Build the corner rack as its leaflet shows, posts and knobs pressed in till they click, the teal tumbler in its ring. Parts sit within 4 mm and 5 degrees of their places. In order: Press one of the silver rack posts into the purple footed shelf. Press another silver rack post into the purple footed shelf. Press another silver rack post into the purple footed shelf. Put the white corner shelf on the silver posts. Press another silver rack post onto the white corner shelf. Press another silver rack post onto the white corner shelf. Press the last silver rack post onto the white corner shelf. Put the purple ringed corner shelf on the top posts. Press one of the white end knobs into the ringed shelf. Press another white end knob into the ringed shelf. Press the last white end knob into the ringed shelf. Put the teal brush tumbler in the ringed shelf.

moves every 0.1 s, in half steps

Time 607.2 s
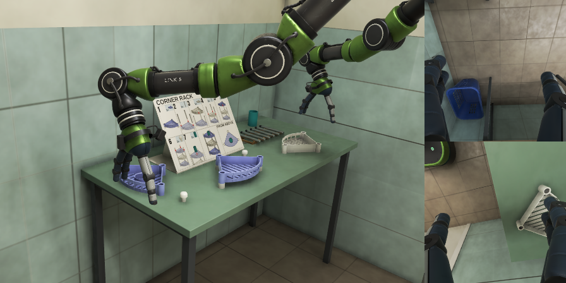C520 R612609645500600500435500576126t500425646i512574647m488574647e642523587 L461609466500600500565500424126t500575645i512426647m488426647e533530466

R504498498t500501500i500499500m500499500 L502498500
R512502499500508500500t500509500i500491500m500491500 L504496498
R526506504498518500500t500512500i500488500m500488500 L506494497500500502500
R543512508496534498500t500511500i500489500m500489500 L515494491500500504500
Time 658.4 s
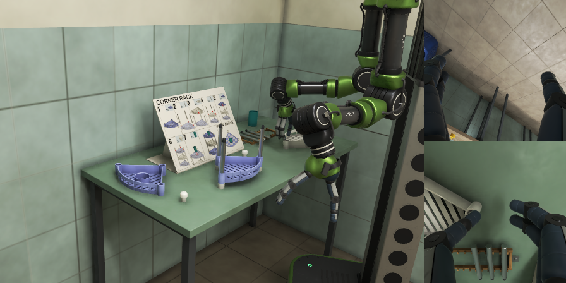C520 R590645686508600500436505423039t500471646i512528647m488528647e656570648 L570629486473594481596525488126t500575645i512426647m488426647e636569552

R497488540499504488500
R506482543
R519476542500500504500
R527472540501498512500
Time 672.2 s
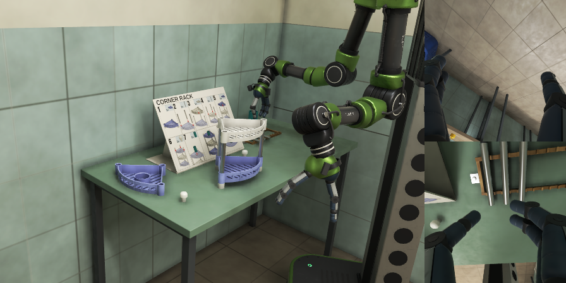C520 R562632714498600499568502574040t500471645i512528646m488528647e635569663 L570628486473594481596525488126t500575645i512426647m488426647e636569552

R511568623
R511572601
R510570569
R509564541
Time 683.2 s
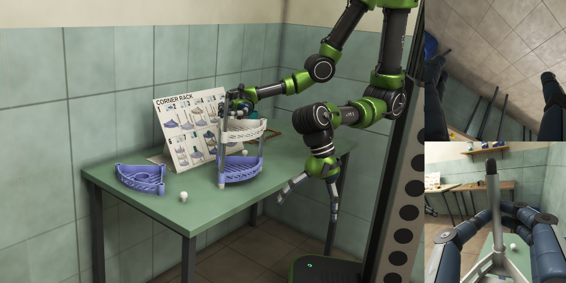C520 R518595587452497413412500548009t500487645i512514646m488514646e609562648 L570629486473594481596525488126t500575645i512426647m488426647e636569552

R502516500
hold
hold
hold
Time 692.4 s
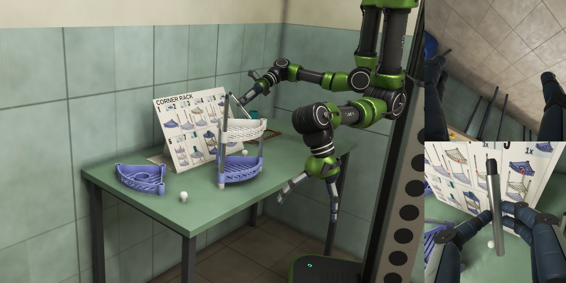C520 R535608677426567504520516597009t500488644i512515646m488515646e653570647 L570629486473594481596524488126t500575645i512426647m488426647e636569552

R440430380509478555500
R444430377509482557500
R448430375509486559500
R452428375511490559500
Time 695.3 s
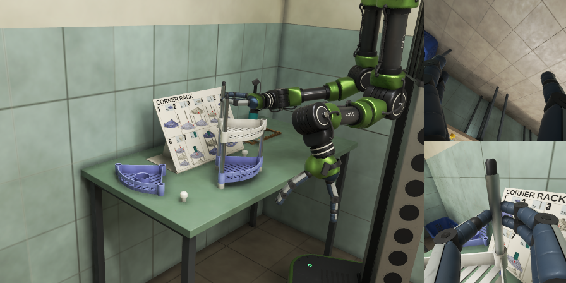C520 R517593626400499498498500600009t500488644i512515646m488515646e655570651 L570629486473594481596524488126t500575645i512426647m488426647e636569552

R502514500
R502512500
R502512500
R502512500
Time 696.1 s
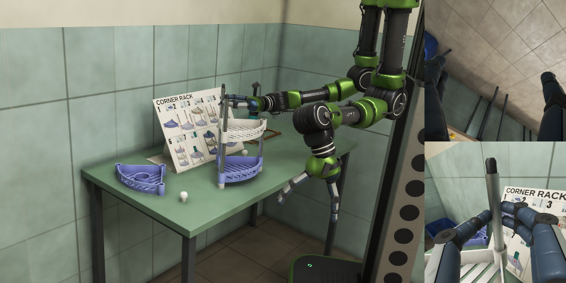C520 R517595626400497498498500600009t500488644i512515646m488515646e654570651 L570628486473594481596525488126t500575645i512426647m488426647e636569552

hold
Rt500519491i500479490m500479490
R504514500
hold
R504512500t500511495i500488495m500488495
R502508500t500501500i500499500m500499500
R502504500500500498500t500499500i500501500m500501500
R500502500500500500500t500498500i500503500m500503500
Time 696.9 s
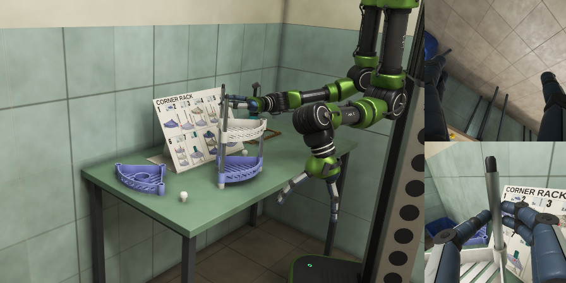C520 R517596626400498498498500600012t500486645i512516647m488516647e654570651 L570629486473594481596525488126t500575645i512426647m488426647e636569552

R500494500t500497500i500503500m500503500
hold
Rt500498500
R506496501t500497500
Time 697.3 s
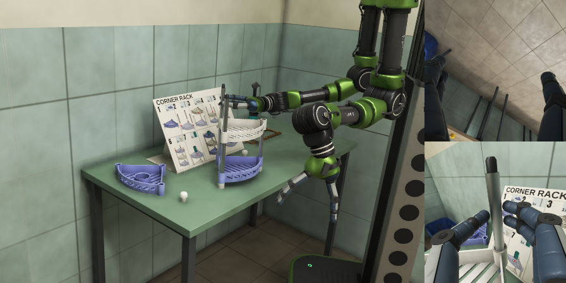C520 R517596626400498498498500600018t500483645i512519647m488519646e654570651 L570629486473594481596524488126t500575645i512426647m488426647e636569552

R520496502t500497500
R546496502i500501500
R567496510498500498500t500498501m500501500
R576496523495502492500
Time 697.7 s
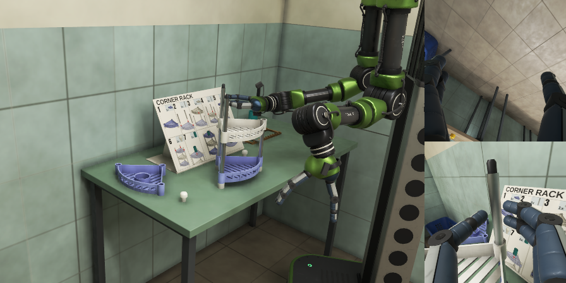C520 R522595626400498498498500600021t500481645i512519647m488519647e659570652 L570629486474595481596524488126t500575645i512426647m488426647e636569552

R565502544490504481500
R537520565484504471500
R509538583479504460500
R490552597476502452500
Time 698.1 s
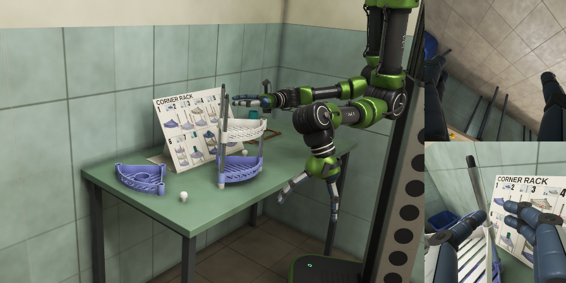C520 R529598634401511499500508600023t500480646i512519647m488520647e667568650 L570628486473594481596525488126t500575645i512426647m488426647e636569552

R485556607477500446500
R490560614479500442500
R502560617481500440500
R518560620483502438500
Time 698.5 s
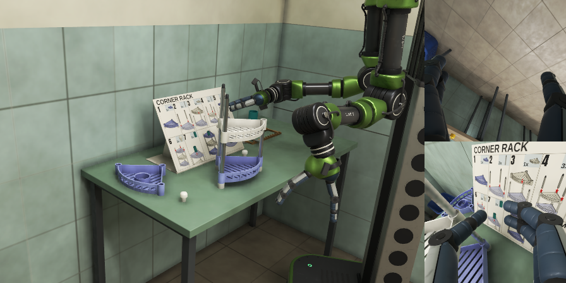C520 R527607651408539495503519598023t500480646i512519647m488520647e660570647 L570629486473594481596525488126t500575645i512426647m488426647e636569552

R530558623485506439500
R540556624487512437500
R546552624489516437500
R552550621489522439500
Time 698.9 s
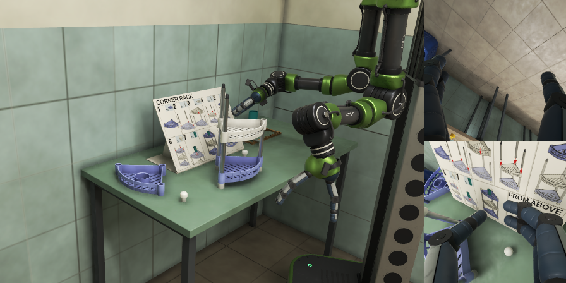C520 R533617670425566495515524596023t500480646i512520647m488520647e651570648 L570629486473594481596525488126t500575645i512426647m488426647e636569552

R552550619491526439500
R550552617493530441500
R544552614493532441500
R541552610493534441500
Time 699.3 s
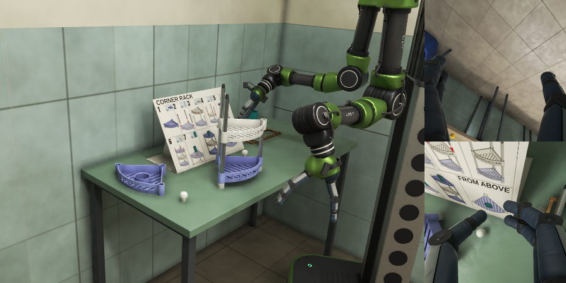C520 R541626689450586499536521591023t500480646i512520647m488520647e644570653 L570629486473594481596525488126t500575645i512426647m488426647e636569552

R537552608493534441500
R533552605493534443500
R527554601493532445500
R524558592492530449500
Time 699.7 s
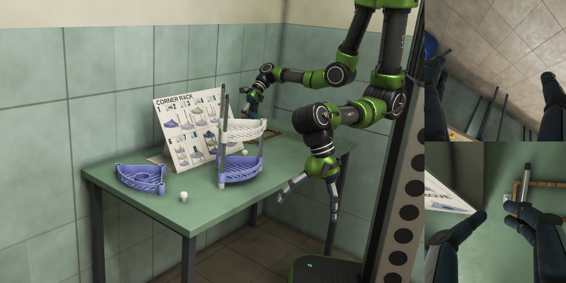C520 R547635706478598501557511582023t500480646i512520647m488520647e633569663 L570629486473594481596525488126t500575645i512426647m488426647e636569552

R520562574494524457500
R516564552497516470500
R512554529500510482500
R507534513501504490500
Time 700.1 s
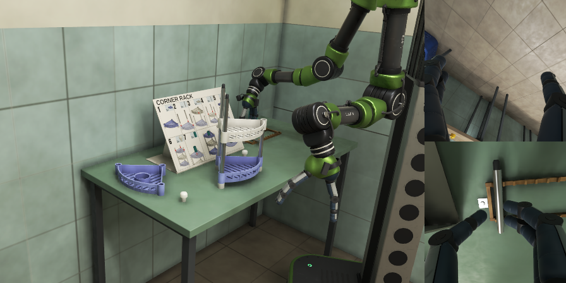C520 R550645716498600499566502575023t500480646i512520647m488520647e624565673 L570628486473594481596524488126t500575645i512426647m488426647e636569552

R504516504
hold
hold
hold
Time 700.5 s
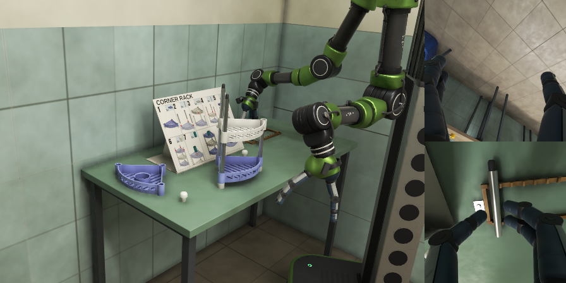C520 R551648716500600500567500574023t500480646i512520647m488520647e623564674 L570628486473594481596525488126t500575645i512426647m488426647e636569552

R500518500
R500536500
R500550500
R502550498
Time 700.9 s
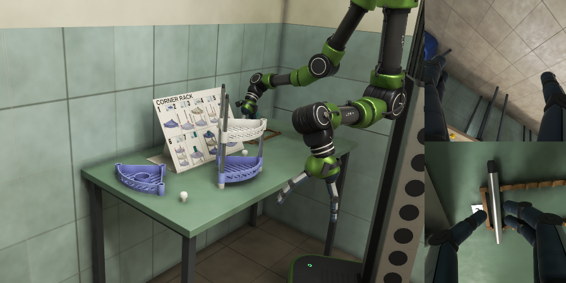C520 R550653716500600500567500574023t500480646i512520647m488520647e621563675 L570628486473594481596525488126t500575645i512426647m488426647e636569552

R502544498
R502536498
R502524500
hold
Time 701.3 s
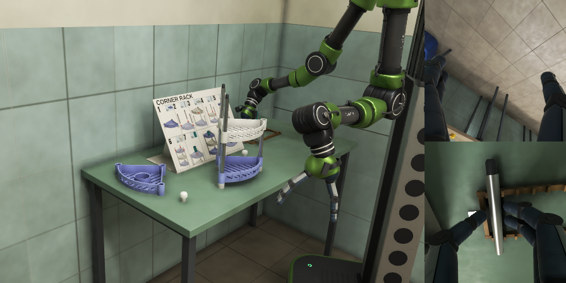C520 R550659716500600500567500574023t500480646i512520647m488520647e618561678 L570628486473594481596525488126t500575645i512426647m488426647e636569552

hold
R502500498
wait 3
Rt500505500i500496500m500496500
Ri500495500m500495500
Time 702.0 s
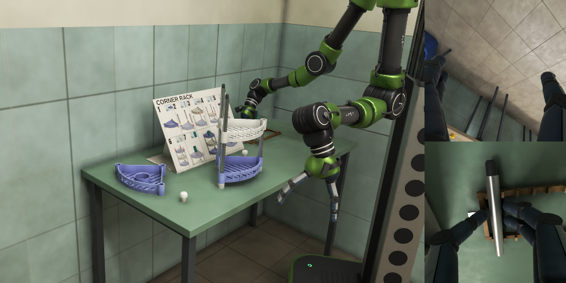C520 R550659716500600500567500574019t500481646i512518647m488518647e618561678 L570628486473594481596524488126t500575645i512426647m488426647e636569552

Rt500506500i500495500m500495500
Rt500506500i500495500m500495500
Rt500506500i500499500m500499500
Rt500504498i500496498m500496498
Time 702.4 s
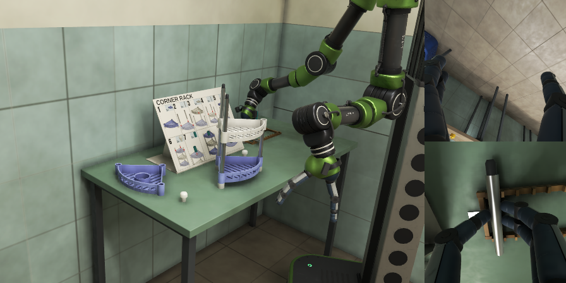C520 R550659716500600500567500574013t500486646i512516647m488516647e618561678 L570628486473594481596525488126t500575645i512426647m488426647e636569552

Rt500513493i500489495m500489495
Rt500521488i500481492m500482492
R502494500t500524487i500480491m500480491
R500468498502500502500t500522488
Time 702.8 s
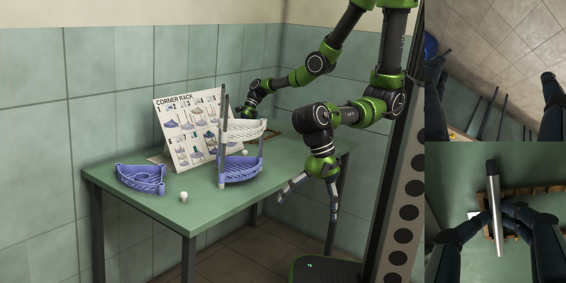C520 R551659716500600500567500574009t500488644i512515646m488515646e618561678 L570628486473594481596524488126t500575645i512426647m488426647e636569552

R499440492504498502500
R499412468509494507500
R503396440517490510500t500521489
R508392408527484514500
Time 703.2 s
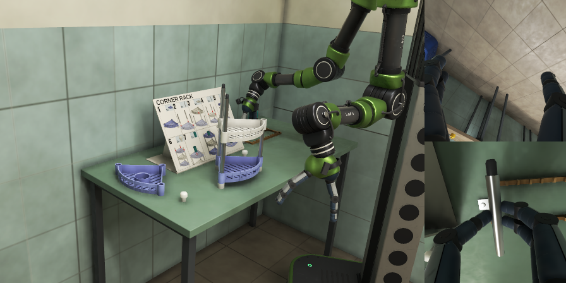C520 R550646711496600506564498576009t500488644i512515646m488515646e625566670 L570628486473594481596524488126t500575645i512426647m488426647e636569552

R514394387535480517500
R517396373538478519500
R515398369540478520500
R513398367542476522500
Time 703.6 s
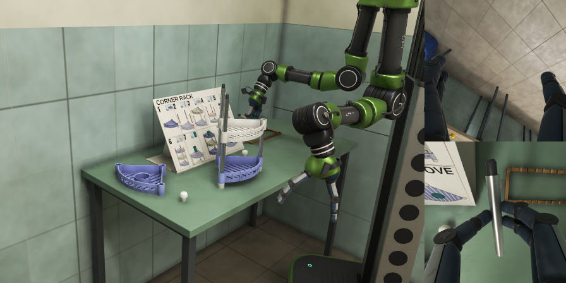C520 R552630693485596525556487582009t500488644i512515646m488515646e643570653 L570629486473594481596524488126t500575645i512426647m488426647e636569552

R507400368542474526500
R503402370539472533500
R499406373533470539500
R500412380524468546500
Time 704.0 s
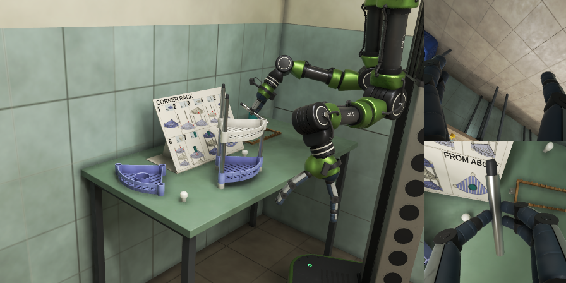C520 R551615673465584541547478586009t500488644i512515646m488515646e661569647 L570629486474594481596524488126t500575645i512426647m488426647e636569552

R502420388514466551500
R507426398505464555500
R512428409499466558500
R517428417495466560500
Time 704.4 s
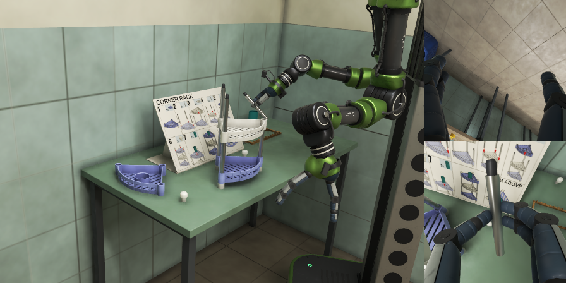C520 R551603657436568535535486593009t500488644i512515646m488515646e677566649 L570629486473594481596524488126t500575645i512426647m488426647e636569552

R523430424491468559500
R524432430491470559500
R524436434493470558500
R522444436497472556500
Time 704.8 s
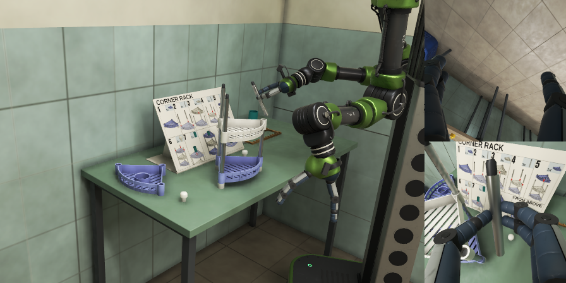C520 R554592644413545519521499598009t500488644i512515646m488515646e691560650 L570628486473594481596525488126t500575645i512426647m488426647e636569552

R519450437500472552500
R517460437502472548500
R517468439502474546500
R517478445504476547500
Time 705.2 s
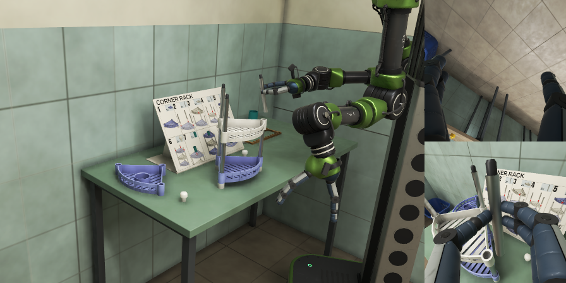C520 R556585634402521506506501600009t500488644i512515646m488515646e696557653 L570628486473594481596525488126t500575645i512426647m488426647e636569552

R516492451504480545500
R513512465503486536500
R510528477502492528500
R505528488
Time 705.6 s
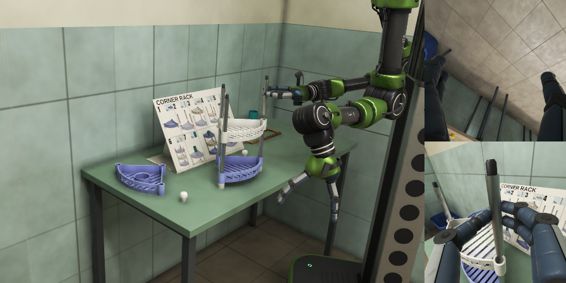C520 R558586628400502499499500600009t500488644i512515646m488515646e695557656 L570628486473594481596525488126t500575645i512426647m488426647e636569552

Rt500520490i500479491m500479491
hold
R502502500
hold
hold
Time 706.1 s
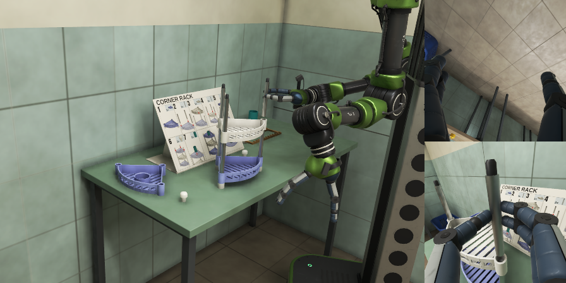C520 R558588628400500498498500600009t500488644i512514646m488514646e694558656 L570628486473594481596525488126t500575645i512426647m488426647e636569552

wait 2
R502502500
R502506500500500502500
R504512500
R504514500
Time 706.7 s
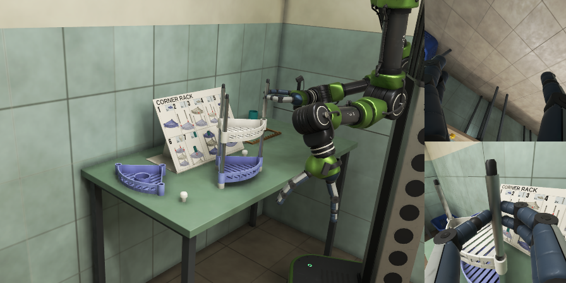C520 R558589628400499498498500600009t500488644i512514646m488514646e694558656 L570628486473594481596525488126t500575645i512426647m488426647e636569552

R502514500
R502512500
R500514498
R500514500
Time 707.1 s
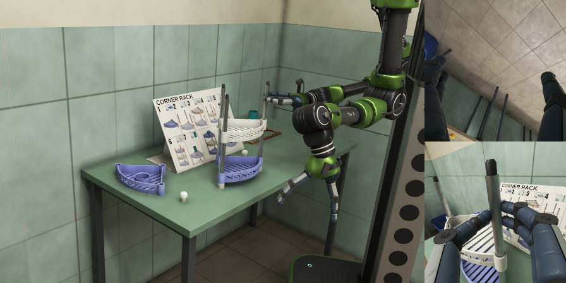C520 R559591628400499498498500600009t500488644i512514646m488514646e693558656 L570628486473594481596525488126t500575645i512426647m488426647e636569552

R500514500
R502514500
R502514500
R502514500
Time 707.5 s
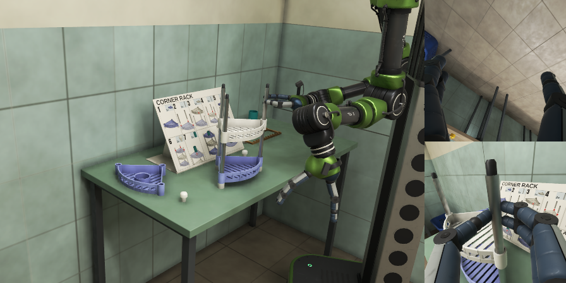C520 R559593628400499498498500600009t500488644i512514646m488514646e692559656 L570628486473594481596525488126t500575645i512426647m488426647e636569552

R500514500
R500514500
R500514500
R502514500
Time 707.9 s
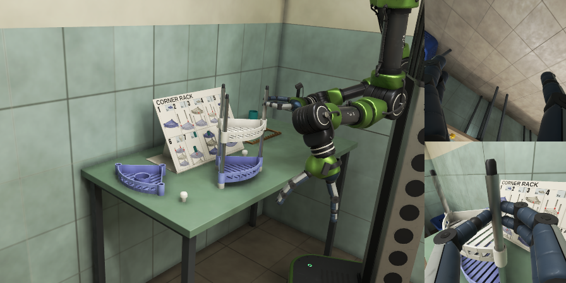C520 R558595628400499498498500600009t500488644i512514646m488514646e691559656 L570628486473594481596525488126t500575645i512426647m488426647e636569552

R502516500
R502518500
R502516502
hold
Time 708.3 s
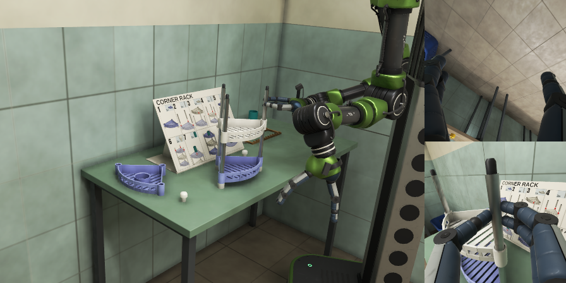C520 R558595628400498498498500600009t500488644i512514646m488514646e691560656 L570628486473594481596525488126t500575645i512426647m488426647e636569552

R502514502
Rt500522489i500481492m500481492
hold
Rt500519490i500483493m500484493
R502512502t500508497i500493498m500493498
R502508502500500498500t500499500i500501500m500501500
R502504500500500500500t500498500i500502500m500502500
R500496500t500497500i500503500m500503500
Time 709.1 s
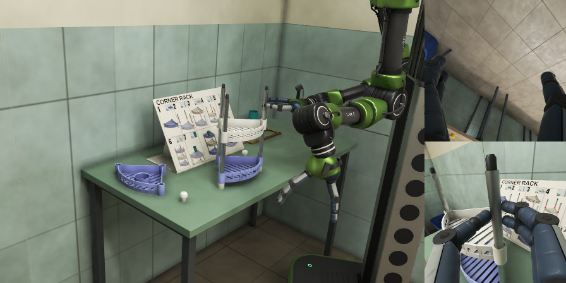C520 R559596628400498498498500600013t500486644i512516647m488516647e691560656 L570629486473594481596525488126t500575645i512426647m488426647e636569552

Rt500496500i500503500m500503500
Rt500488501i500510500m500510500
R502496500t500480501i500517500m500518500
R506498501t500476501i500522500m500522500
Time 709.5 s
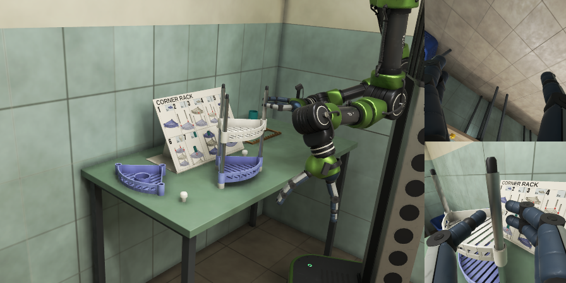C520 R559596628400498498498500600033t500475645i512525647m488525647e691560656 L570628486473594481596525488126t500575645i512426647m488426647e636569552

R528496500t500482500
R552492500
R556464501496500504500
R538428503490500505500
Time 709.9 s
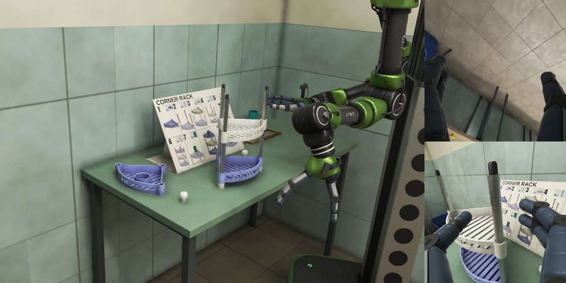C520 R564594628400498498498500600066t500458645i512541647m488541647e696557658 L570629486473594481596525488126t500575645i512426647m488426647e636569552

R497394506483500507500
R459376509477498506500
R425372512476496504500
R404378516476496500500
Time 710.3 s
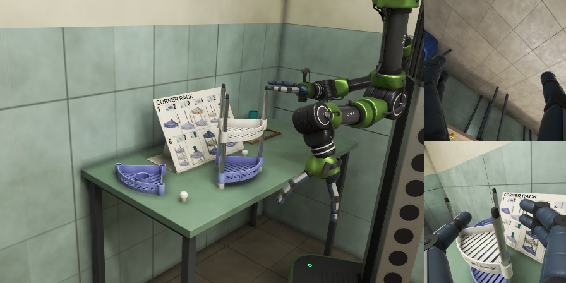C520 R561577629400494498497511599067t500457645i512541647m488541647e698556656 L570628486473594481596525488126t500575645i512426647m488426647e636569552

R388396520477494492500
R378416522477494484500
R366444519476494474500
R357470510475492464500
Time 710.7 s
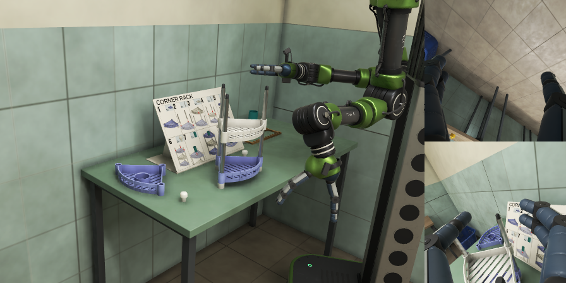C520 R542563631400500495495523597067t500457645i512541647m488541647e683563650 L570628486473594481596525488126t500575645i512426647m488426647e636569552

R350492497472492455500
R347508483468494451500
R346516469466496447500
R349522455464498447500
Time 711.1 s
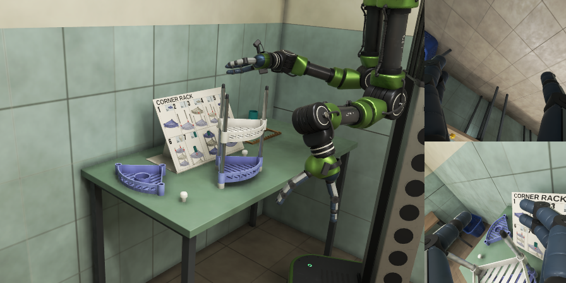C520 R518563630403523489499539592067t500457645i512541647m488541647e657570650 L570629486473594481596525488126t500575645i512426647m488426647e636569552

R354522443464500447500
R361524434464502447500
R368526424465508445500
R372530419467512445500
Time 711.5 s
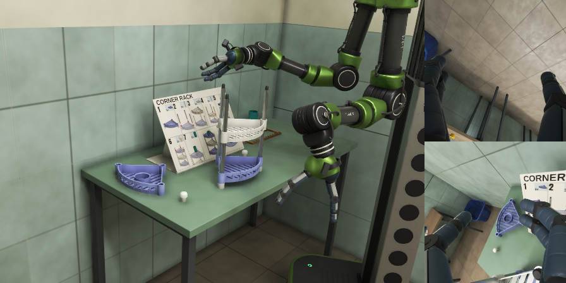C520 R495568621413547483513555583067t500457645i512541647m488541647e631569650 L570629486473594481596524488126t500575645i512426647m488426647e636569552

R377536413471516443500
R381540410477516442500
R389538408485518442500
R399536411491520443500
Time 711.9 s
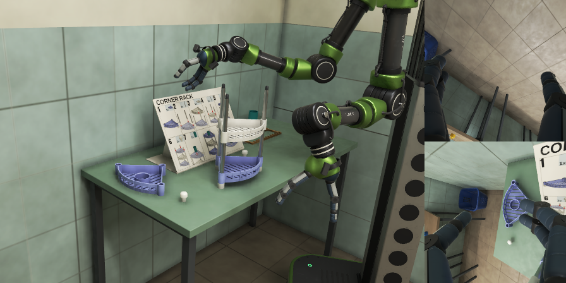C520 R476574607430569482538558573067t500457645i512542647m488541647e606560644 L570629486473594481596524488126t500575645i512426647m488426647e636569552

R418528423496520448500
R437518434500518452500
R462508455503514466500
R482502474502508480500
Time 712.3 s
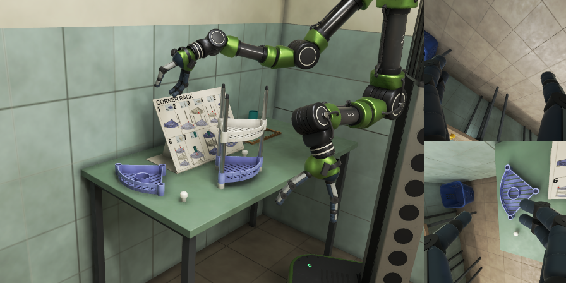C520 R464579597449585487558546567067t500457645i512542647m488541647e587547636 L570629486474595481596524488126t500575645i512426647m488426647e636569552

R497500492
hold
hold
hold
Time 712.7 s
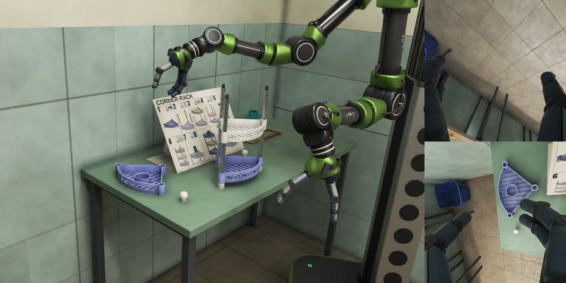C520 R463579595452587488561543566067t500457645i512542647m488541647e585545635 L570629486473594481596525488126t500575645i512426647m488426647e636569552

hold
hold
hold
R506498503
hold
